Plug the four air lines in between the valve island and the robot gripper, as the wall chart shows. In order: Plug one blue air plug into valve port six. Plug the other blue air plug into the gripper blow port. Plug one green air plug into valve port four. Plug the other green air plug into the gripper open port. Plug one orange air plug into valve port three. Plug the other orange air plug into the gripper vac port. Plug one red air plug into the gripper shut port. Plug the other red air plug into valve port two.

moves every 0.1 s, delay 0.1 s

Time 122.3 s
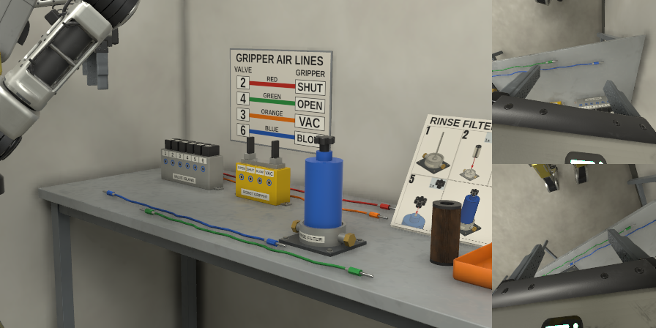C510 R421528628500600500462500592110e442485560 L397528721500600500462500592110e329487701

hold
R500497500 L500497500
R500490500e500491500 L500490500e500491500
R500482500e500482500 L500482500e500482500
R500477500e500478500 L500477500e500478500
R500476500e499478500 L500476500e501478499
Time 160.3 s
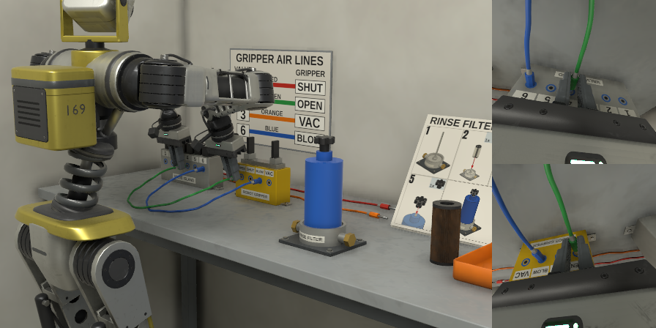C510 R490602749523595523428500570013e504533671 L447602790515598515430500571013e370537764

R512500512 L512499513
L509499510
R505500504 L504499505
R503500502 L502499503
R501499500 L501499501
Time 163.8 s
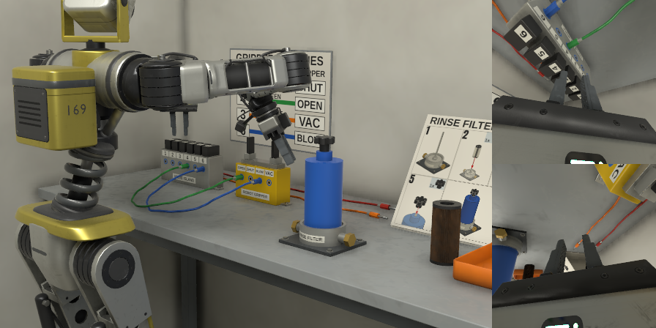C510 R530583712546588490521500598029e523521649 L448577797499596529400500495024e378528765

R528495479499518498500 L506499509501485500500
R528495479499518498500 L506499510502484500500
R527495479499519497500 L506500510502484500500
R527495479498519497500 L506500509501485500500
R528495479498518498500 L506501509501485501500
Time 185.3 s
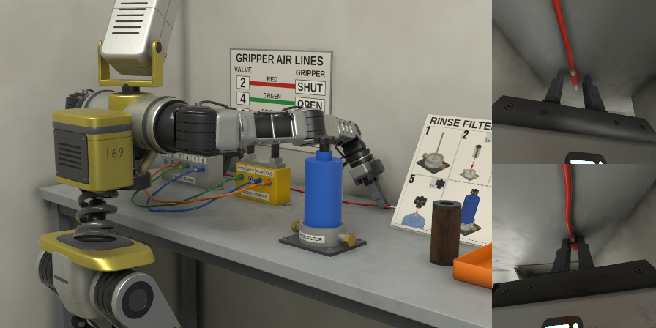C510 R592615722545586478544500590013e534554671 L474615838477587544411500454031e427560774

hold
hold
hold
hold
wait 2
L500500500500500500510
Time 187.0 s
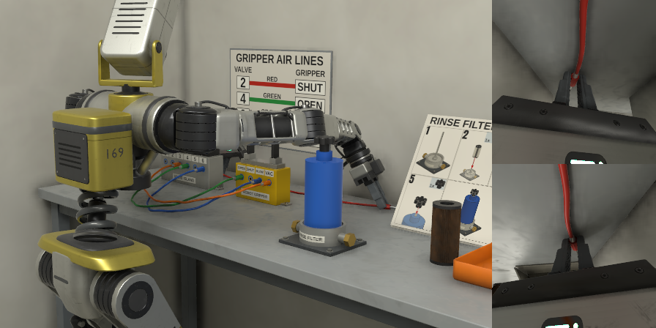C510 R592615722545586478544500590013e534554671 L475615836477587544411500454013e427560774

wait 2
R500497500 L500497500
R500493500 L500492500
R500484500 L500484500
R500476500 L499476500
R498466502500499500500 L497468500500501500500
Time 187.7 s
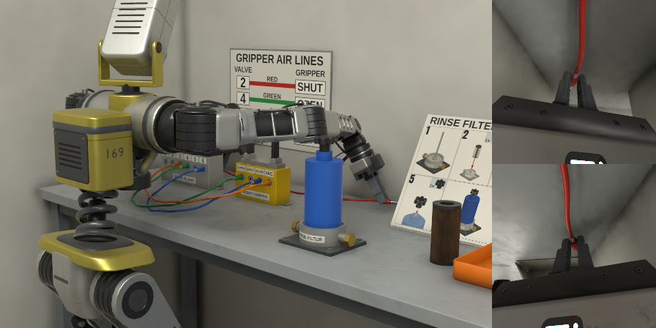C510 R592608722545586478544500590013e535551670 L475609836477587544411500454013e426557775

R494459504500498500500 L494464500500503500500
R488455506500495500500 L488464500500506500500
R484455508500493500500 L483467501500508500500e470484511
R480455510500491500500 L479470502499510500500e466485509
R476455510500490501500 L477473502499512500500e464487508
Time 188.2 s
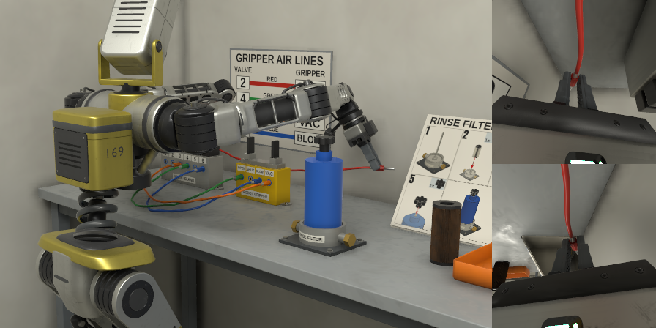C510 R586587726547586482536500593013e536540668 L469591837482586547407501463013e416550779

R474455507499489501500 L475474502500513500500
R474454504500489500500 L473474502500513500500
R472456502500488500500 L471475501500513500500
R469459500500487501500 L470476500500514500500
R466463498500485501500 L469478498499515500500
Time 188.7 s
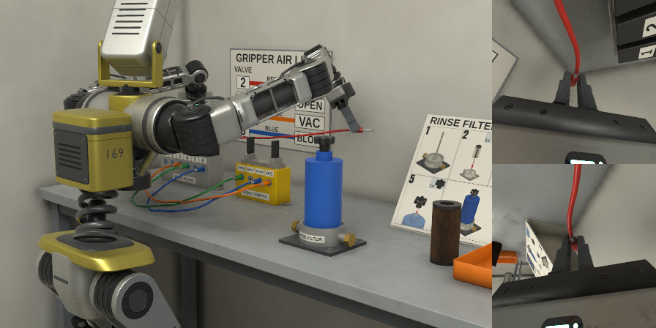C510 R571562729549587493514500599013e536526662 L454577837494586550401501488013e394545781

R462467496500484500500 L467481495499516501500
R458475494499483500500 L467485492500516500500
R455484494499483501500 L469490488500517500500
R452494495500483501500 L472495483500517501500
R451503497500483501500 L476500479500516500500
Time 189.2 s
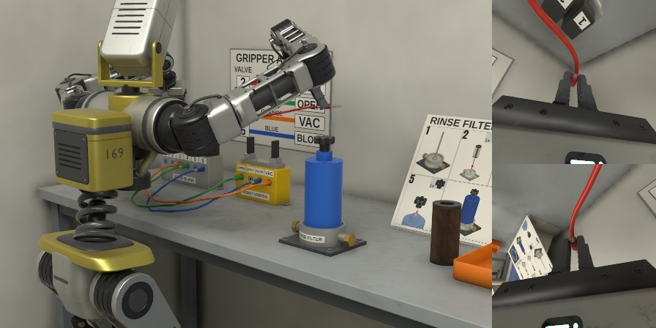C510 R548548726549587509482500598013e536517653 L436568832510587549402500519013e371544777

R451513500499484501500 L481505476499516500500
R451520502499485501500 L485508474499515500500
R452525504500486501500 L490509472499513500500
R454526506500487501500 L494510471499512500500
R455528508500487501500 L496511470500512501500
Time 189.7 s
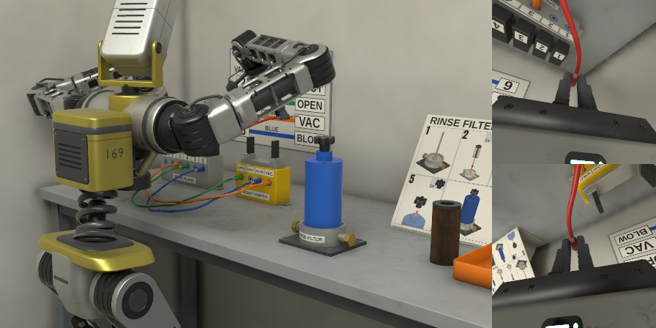C510 R521557726544587522455500589013e536518653 L428571818523587544411500546013e353547769

R456530510500488501500 L498512470500512500500
R457531511500488501500e491506524 L499511470499511500500
R459531511500488501500 L499511471499511500500
R463528510500489500500 L499510474499510500500
R469524508500491500500 L499509477499508500500
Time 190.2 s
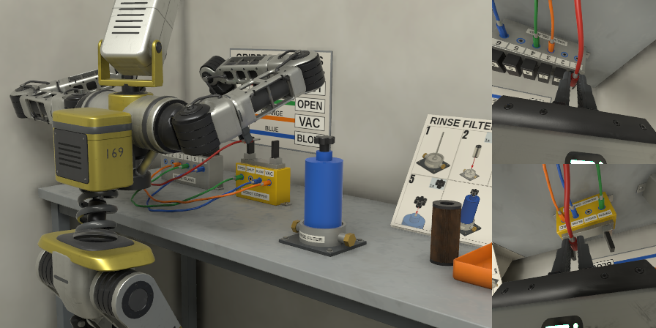C510 R497574731537587531435500576013e532522666 L427578801532587538423500564013e343548761

R478517506500494501500 L499506484500506500500
R486510503500496501500 L499504490500504500500
R493505501 L500502495
hold
hold
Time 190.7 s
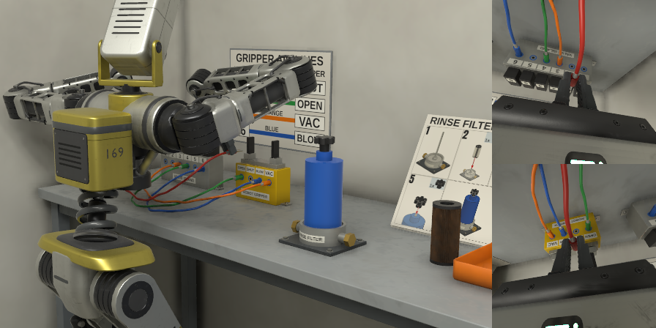C510 R488580734534588534429500570013e528525673 L426580795535587535429500570013e339549757

hold
R501505501 L500505501
R502511502 L501512502
R504521504 L503521504
R505529505 L505528505500501500500
R506533506 L506533505
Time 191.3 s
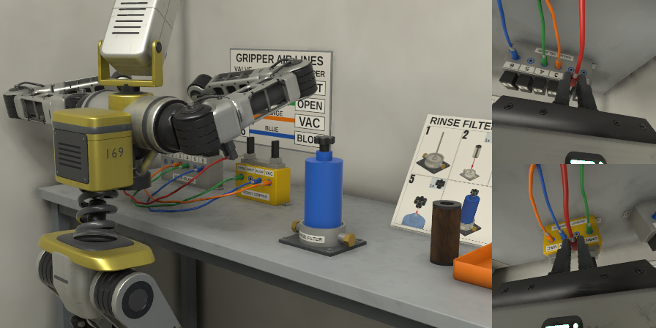C510 R489585735534588534429500570013e528528674 L427585796535587535429500570013e339549757

R506533505 L506533505
R505526504 L505526505
R504517504500500500500 L505517504
R504509505 L504509504
R505504505 L504504505
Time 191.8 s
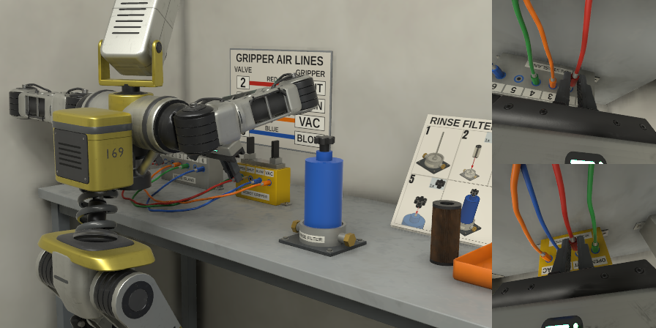C510 R492601738534588534429500571013e529537676 L430601799535587535429500571013e342549760

R506501505 L506501506
R508500507 L507500507
R509500509 L508499508
R510500509 L509499510
R511500510 L510500510
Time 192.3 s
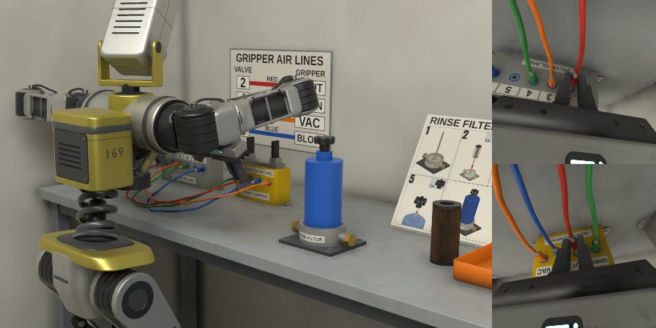C510 R495602741534588534429500570013e530537676 L433602802535587534430501571013e345550763

R512500511 L511500512
R512499511 L510499511
R513500512 L511499512
R509500508
R505500504 L504499505
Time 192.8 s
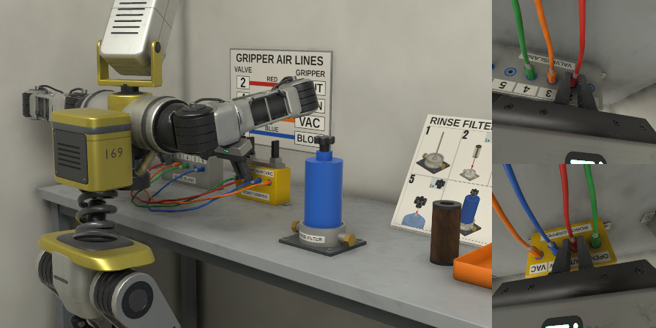C510 R499602745533588533429500570013e530538676 L437602805534588533429501571013e349551766

R504500503 L502499503
R502500501 L500499501
R500500500 L499499499
R500500498 L498499499
L498499498
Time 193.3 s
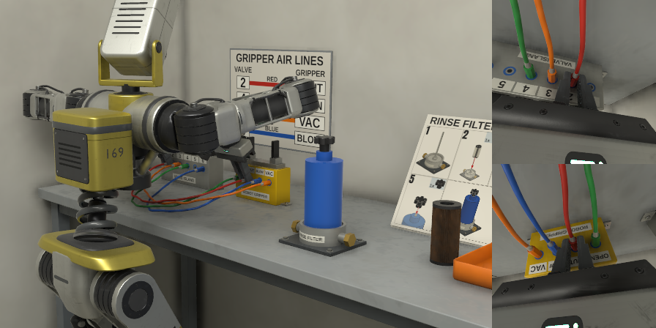C510 R499602745534588534429500570013e530538676 L437602805535587534429500571013e349551766

hold
hold
R499500498500501500515 L498499498500500501514
hold
L498498499500500500500
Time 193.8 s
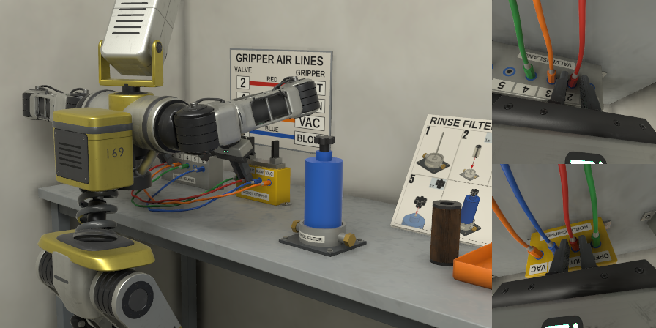C510 R498602744534588534429500571028e530538676 L436602805534587535429500571027e348551765

hold
R500498500499500500472 L500499500500500500473
R500496500 L500497499
R498491499 L499491498
R497484497501499499514 L497484497500500499514
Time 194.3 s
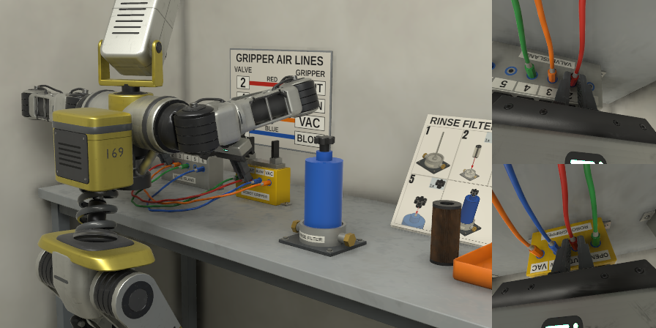C510 R498601744534588533429500571013e530537676 L436601805535587534429500571013e348551765

R494472494501499499540 L493473494501500499540
R489458489502500499540 L489460489501500499540
R487463487500500500514 L488464488500500500511
R488463489 L488464488
R487462487 L487463486
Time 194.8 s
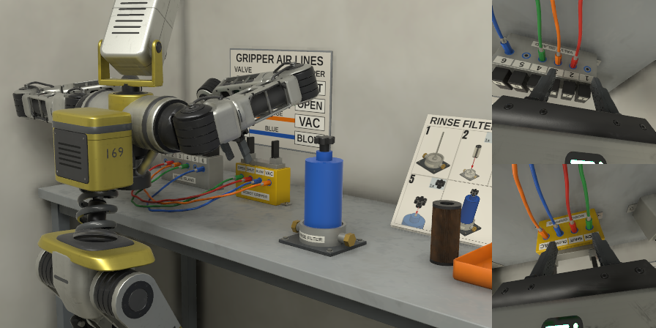C510 R494585740534588534428500570060e529529674 L432585801535587535429500571060e344549762

R487465487 L487465487
R490474491 L490474491
R493483494 L494483494
R497491497 L497491497
R499497499 L499496499
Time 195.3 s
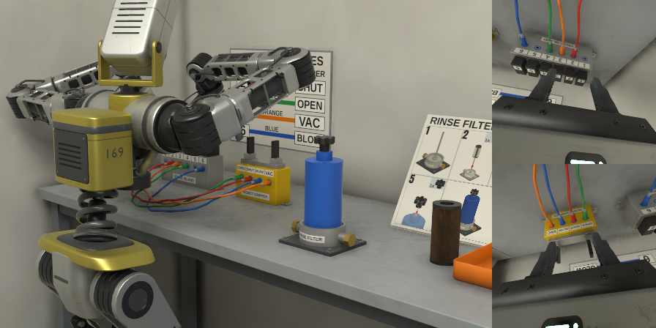C510 R488570734534588534429500570060e527520671 L426570795535587535429500571060e342548759

hold
hold
hold
hold
hold
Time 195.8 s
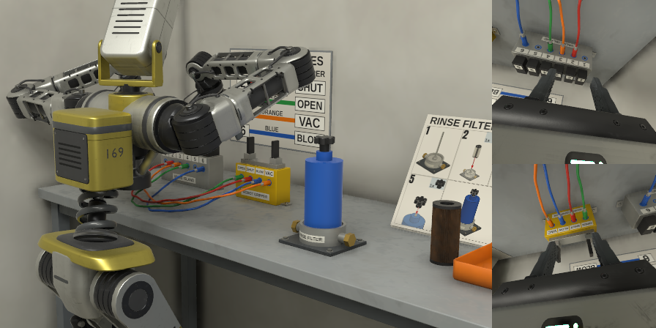C510 R488569734534588534429500570060e527520671 L426569795535587535429500571060e342548759

hold
hold
hold
hold
hold
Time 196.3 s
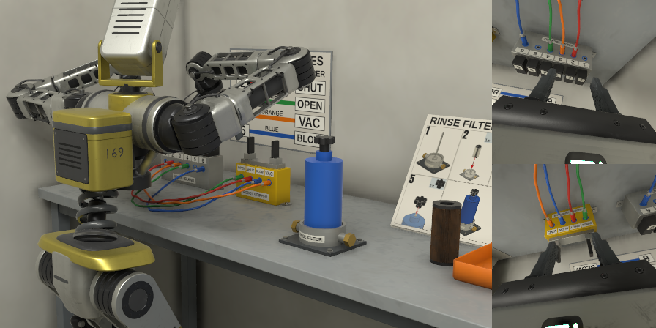C510 R488569734534588534429500570060e527520671 L426569795535587535429500571060e342548759

done
